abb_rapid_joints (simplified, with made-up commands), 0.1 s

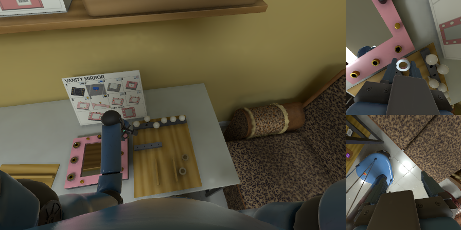R joints 99 -8 117 0 -109 -76, 31 -511 117, 0 0 -100, -40 -92 0, 94. L joints 9 1 104 0 -96 53, 465 281 96, 14 3 -99, 88 -47 11, 37. Torso joints 772. Base. Camera 100 3 884, 54 3 -84, 5 -100 0
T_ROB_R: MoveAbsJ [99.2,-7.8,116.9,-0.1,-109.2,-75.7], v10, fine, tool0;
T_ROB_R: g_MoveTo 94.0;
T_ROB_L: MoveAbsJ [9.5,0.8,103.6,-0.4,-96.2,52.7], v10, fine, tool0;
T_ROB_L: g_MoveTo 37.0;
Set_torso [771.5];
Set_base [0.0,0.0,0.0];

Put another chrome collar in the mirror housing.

T_ROB_R: MoveAbsJ [99.2,-7.8,116.8,-0.2,-109.2,-75.7], v10, fine, tool0;
T_ROB_L: MoveAbsJ [13.9,0.2,101.8,0.0,-93.0,48.2], v300, fine, tool0;
T_ROB_L: g_MoveTo 27.6;
Set_base [0.1,0.1,0.0];
